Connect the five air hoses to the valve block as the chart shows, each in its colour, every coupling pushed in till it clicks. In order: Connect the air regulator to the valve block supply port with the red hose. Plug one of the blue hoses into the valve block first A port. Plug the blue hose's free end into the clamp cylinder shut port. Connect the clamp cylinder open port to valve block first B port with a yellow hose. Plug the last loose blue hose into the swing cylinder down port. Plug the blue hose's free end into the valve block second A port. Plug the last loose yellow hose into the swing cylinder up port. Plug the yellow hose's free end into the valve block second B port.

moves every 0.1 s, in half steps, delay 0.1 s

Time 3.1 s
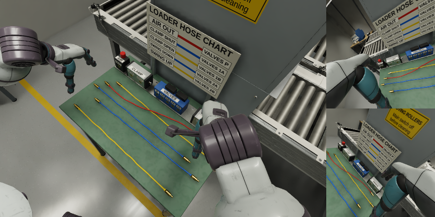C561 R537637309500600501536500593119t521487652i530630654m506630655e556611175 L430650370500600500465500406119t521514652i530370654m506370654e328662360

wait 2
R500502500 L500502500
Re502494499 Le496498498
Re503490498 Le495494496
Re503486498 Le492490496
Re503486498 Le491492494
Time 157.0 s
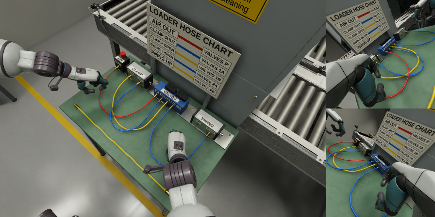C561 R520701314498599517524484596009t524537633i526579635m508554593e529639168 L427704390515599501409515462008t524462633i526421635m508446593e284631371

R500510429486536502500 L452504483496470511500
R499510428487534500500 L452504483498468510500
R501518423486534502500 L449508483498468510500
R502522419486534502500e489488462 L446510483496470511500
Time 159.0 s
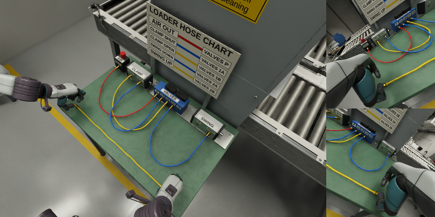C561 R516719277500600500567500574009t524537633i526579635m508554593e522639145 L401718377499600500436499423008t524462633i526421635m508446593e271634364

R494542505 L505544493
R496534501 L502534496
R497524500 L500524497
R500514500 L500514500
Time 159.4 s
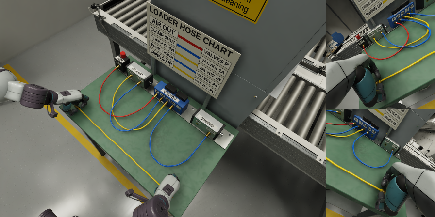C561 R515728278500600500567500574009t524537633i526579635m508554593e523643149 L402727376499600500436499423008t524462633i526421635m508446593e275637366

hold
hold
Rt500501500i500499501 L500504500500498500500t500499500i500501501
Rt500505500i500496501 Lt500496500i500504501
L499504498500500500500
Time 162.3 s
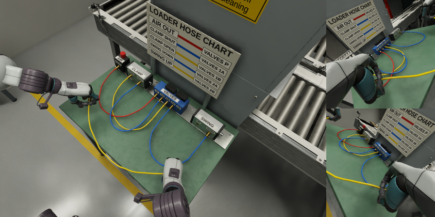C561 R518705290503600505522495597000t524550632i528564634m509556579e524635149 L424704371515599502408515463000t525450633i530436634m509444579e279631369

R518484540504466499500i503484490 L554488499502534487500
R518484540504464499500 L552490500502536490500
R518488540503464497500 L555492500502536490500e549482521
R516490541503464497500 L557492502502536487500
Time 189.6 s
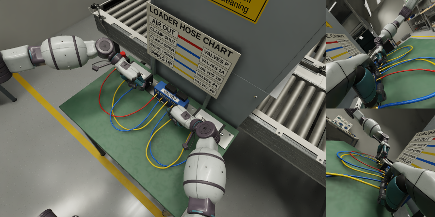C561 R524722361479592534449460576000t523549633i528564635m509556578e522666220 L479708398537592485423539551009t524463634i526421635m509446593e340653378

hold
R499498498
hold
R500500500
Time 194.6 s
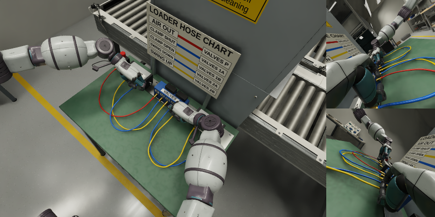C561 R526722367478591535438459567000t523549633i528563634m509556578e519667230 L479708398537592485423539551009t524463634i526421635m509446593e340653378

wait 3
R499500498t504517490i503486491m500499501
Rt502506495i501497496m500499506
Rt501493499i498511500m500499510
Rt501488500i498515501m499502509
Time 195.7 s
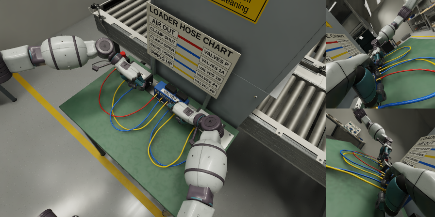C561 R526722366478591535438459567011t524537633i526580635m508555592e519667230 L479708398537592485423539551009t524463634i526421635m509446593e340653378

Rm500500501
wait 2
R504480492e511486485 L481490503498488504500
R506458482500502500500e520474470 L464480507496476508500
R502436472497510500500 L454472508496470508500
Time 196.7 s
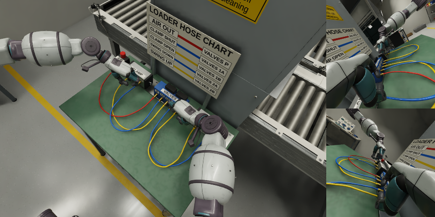C561 R527707359482592534447462576009t524538633i526579635m509554593e526658216 L468702400533594492410534528009t524463634i526421635m509446593e323644380

R512476458488534502500e523444434 L470482505498470510500e463434503
R513478460490534503500e519444439 L470480505496470508500e467434502
R512482458490534503500e514446446 L467484504496470508500e473436499
R513482460488534502500 L470484505498470510500
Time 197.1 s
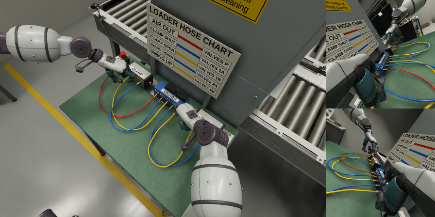C561 R530701350489595530469468589009t524538633i526579635m509554593e531647201 L461699402528596496404528506009t524463634i526421635m509446593e315631380

R516482463488534502500 L473482505498470510500
R515488461488534502500 L471490506496470511500
R513486463487534500500 L470488507496470511500
R513484463487534500500 L468488506496470511500
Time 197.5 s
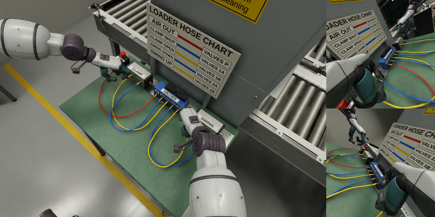C561 R533698341494597524493475597009t524538633i526579635m509554593e532635192 L455696403522598500404521483009t524463634i526421635m509446593e310617380

R513486463488534502500 L470488505498468510500
R513490463488534502500e501474476 L471490506498468510500e485480494
R516490463487534500500 L470490507498470510500e485482494
R516490460487534500500 L467492507498470510500
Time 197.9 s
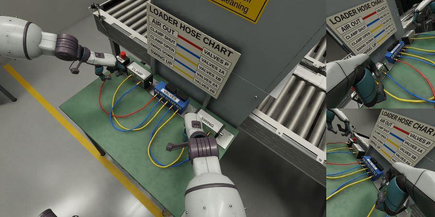C561 R536695333498599517518484597009t524538633i526579635m509554593e533628185 L448693404515599502409514461009t524463634i526421635m509446593e307612378

R516492460488534502500 L465494508498470510500
R517500455488536502500 L463500505496470511500
R519496455487536500500 L462498508496470511500
R520500449487534500500 L460500508496470511500
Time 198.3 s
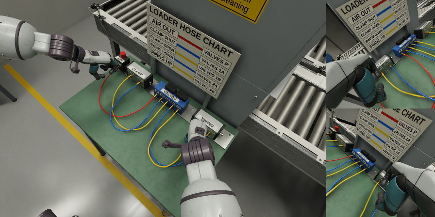C561 R540694323500600509543492590009t524538633i526579635m509554593e532626180 L439692406508600502420507441009t524463634i526421635m509446593e303611377

R522504445487532500500 L455504509498470510500e486492496
R520508446490524501500 L455506509498478507500e479494494
R518510450493514501500 L457508508498486507500
R515508461 L467504507
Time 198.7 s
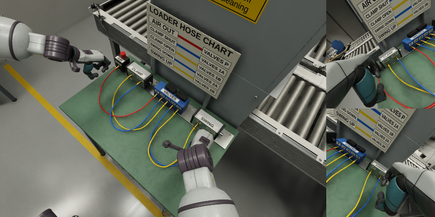C561 R544695311500600501563499578009t524538633i526579635m509554593e532626175 L430693408502600500433501426009t524463634i526421635m509446593e299610376

R509512474 L477508504
R505506488 L488506502
R502502496500500500500
R500500500
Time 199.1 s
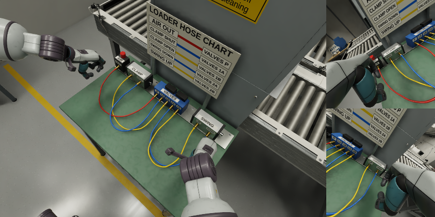C561 R547696305500600500565500576009t524538633i526579635m509554593e531626170 L424694409500600500435500424009t524463634i526421635m509446593e296611375

hold
hold
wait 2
R500500503
hold
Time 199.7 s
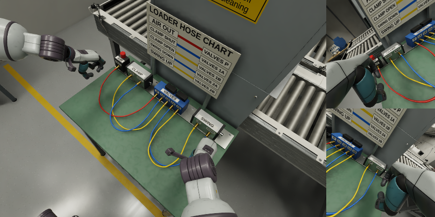C561 R547696305500600500565500576009t524538633i526579635m509554593e531626170 L424694409500600500435500424009t524463634i526421635m509446593e296611375

hold
hold
hold
hold
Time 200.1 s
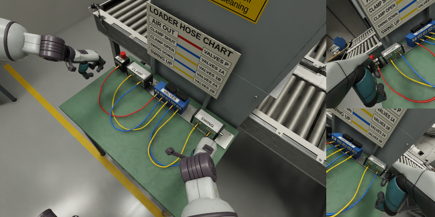C561 R547696305500600500565500576009t524538633i526579635m509554593e531626170 L424694409500600500435500424009t524463634i526421635m509446593e296611375

hold
hold
hold
hold
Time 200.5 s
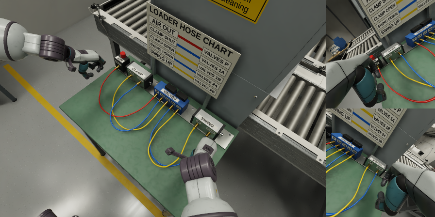C561 R547696305500600500565500576009t524538633i526579635m509554593e531626170 L424694409500600500435500424009t524463634i526421635m509446593e296611375

done
